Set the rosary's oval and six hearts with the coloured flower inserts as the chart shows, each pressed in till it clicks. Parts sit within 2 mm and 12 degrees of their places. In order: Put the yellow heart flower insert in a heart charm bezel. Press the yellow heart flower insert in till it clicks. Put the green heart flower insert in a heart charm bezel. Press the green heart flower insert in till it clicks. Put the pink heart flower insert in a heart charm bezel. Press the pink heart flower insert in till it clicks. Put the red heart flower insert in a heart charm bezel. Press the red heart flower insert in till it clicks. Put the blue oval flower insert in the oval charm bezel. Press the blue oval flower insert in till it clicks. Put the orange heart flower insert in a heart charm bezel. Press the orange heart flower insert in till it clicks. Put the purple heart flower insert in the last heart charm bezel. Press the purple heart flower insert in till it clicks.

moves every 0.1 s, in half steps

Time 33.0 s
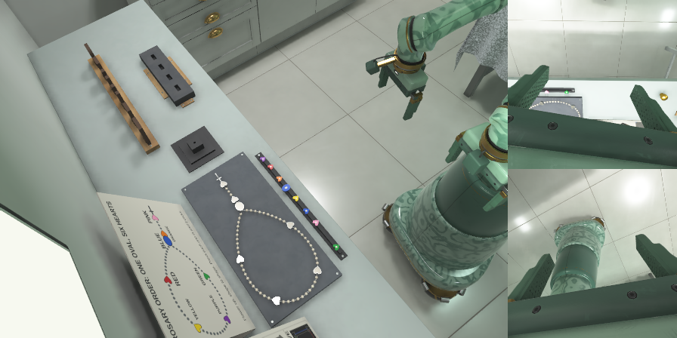C560 R574704412500600501465499594110e637640445 L592683337500600499535500406110e664636339

hold
R500504500 L500504500
R500514500e500514500 L500514500e500514500
R500526500e502530500 L500526500e500530502
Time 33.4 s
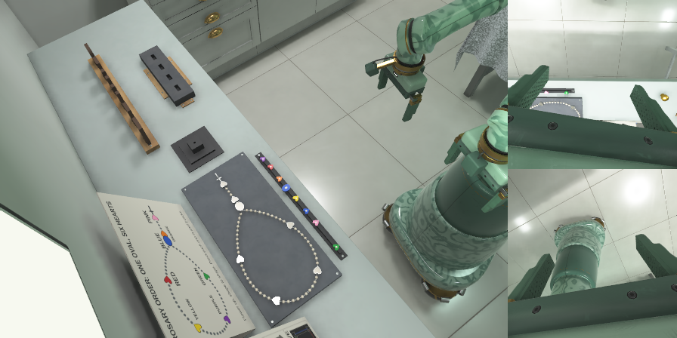C560 R574706411500600501465499594110e637641445 L592685337500600499535499406110e664637339

R502538502e502540500 L502538500e500542502
R502548500e498542502 L500548500e502542498
R500552500e496542503 L500552500e501542496
R500544500e498542500 L502544500e502542498
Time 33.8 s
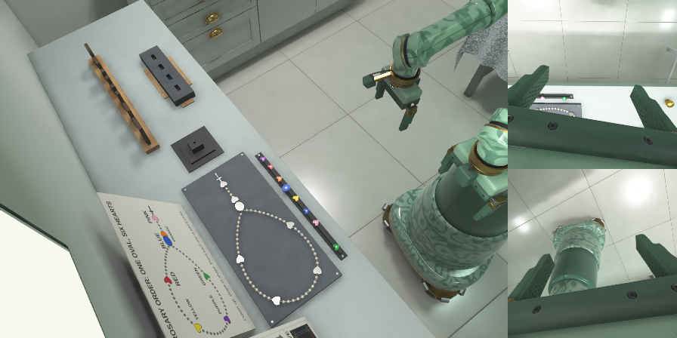C560 R574717411500600501465499594110e637650445 L592696337500600499535499406110e664646338

R500542500e500542500 L500542500e502542498
R500542500e500542500 L500542502e500542500
R500540500e500542500 L500540500e500542500
R500538500e502542500 L500538500e500542502
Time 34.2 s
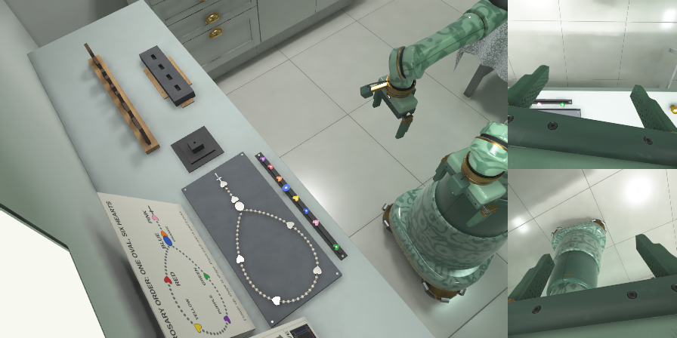C560 R573726411500600501465499594110e637659445 L592705337500600499535499406110e664655338

R502540500e502542500 L502540500e500542500
R502540500e500540500 L502540502e500540500
R500540502e500540500 L500540500e500540500
R500540502e500542500 L500540500e500542500
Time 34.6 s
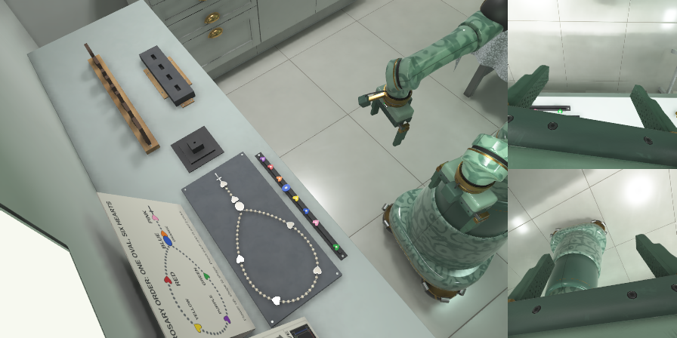C560 R574735412500600501465499594110e637668445 L592714337500600499535499406110e664665338

R500532500e502542500 L500532500e498542502
R500522500e504538497 L500522500e499538506
R500510500 L502510500
hold
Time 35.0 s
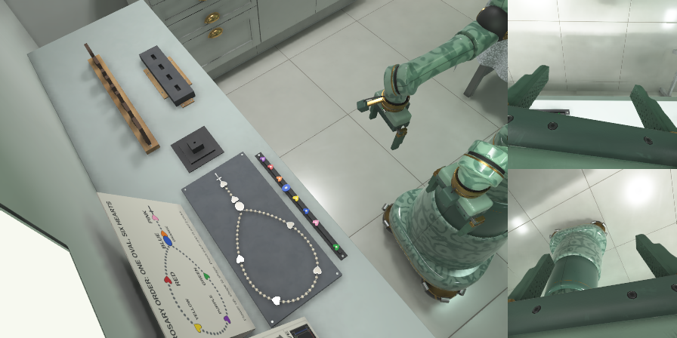C560 R573738412500600501465499594110e637676445 L592718337500600500535500406110e664672339

hold
hold
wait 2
B501500499
B503499497
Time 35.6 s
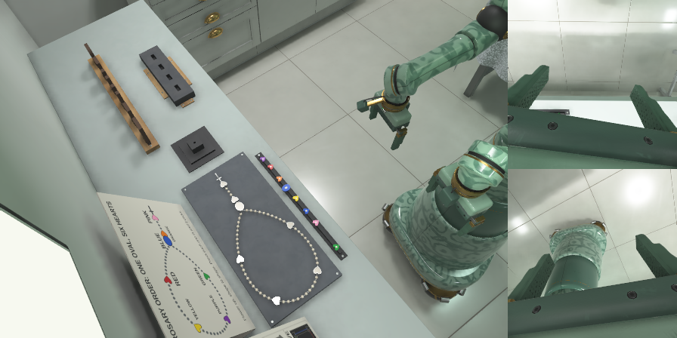C560 R573739412500600501465499594110e637675445 L592718337500600499535500406110e664672339

B506498495
B508497493
B511496491
B513495490
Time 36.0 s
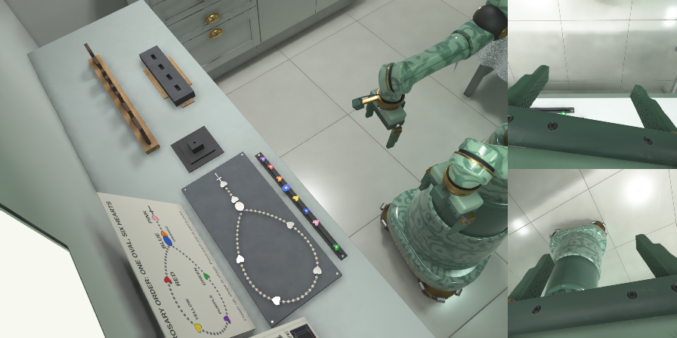C560 R570739414500600501467499594110e634675446 L587718339500600499533500406110e659672339

B515495488
B517494485
B519493484
R500500500 B521493482
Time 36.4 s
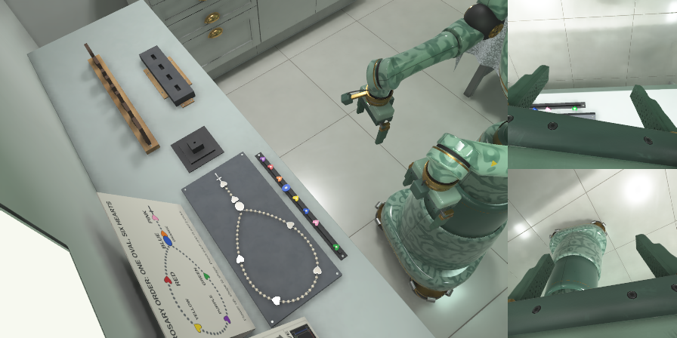C560 R563739418500600501471499596110e629675447 L577718343500600499529500404110e649672340

B523492480
B525491479
B527490478
B528490477
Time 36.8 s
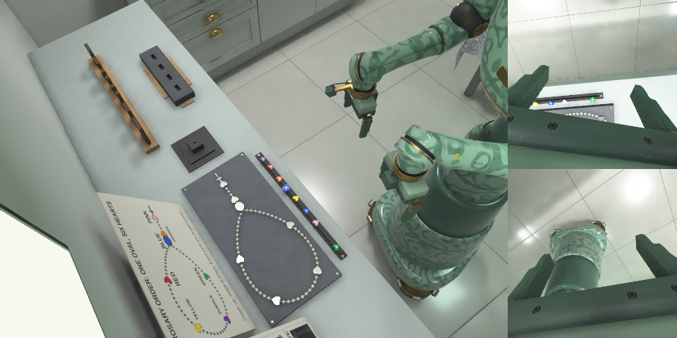C560 R553739425500600501477499597110e621675450 L563718349500600500523500403110e634672342

B529490476
B530489475
B531489474
B532488473
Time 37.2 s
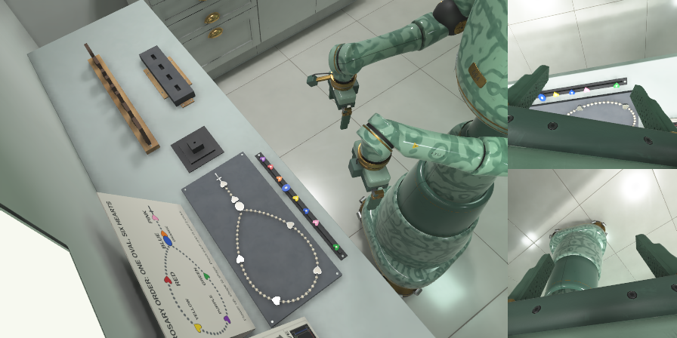C560 R542739434500600501485499599110e611675454 L545718358500600500515500401110e616672345

B532488473
B533488472
B533488472
B533488472
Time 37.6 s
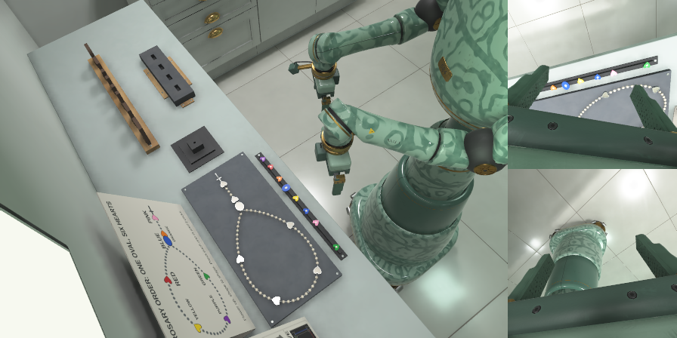C560 R530739446500600501493499600110e601675460 L527718369500600499507499400110e597672350

B534488472
B533488472
B532488473
B532488473
